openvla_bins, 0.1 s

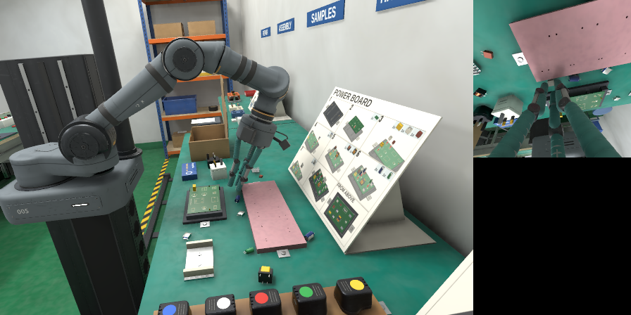R -1 76 816, -33 89 31, 56 44 -70, 17. Base. Camera 396, -7 -93 -36

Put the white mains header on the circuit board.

128 127 128 129 131 120 30 128 128 128
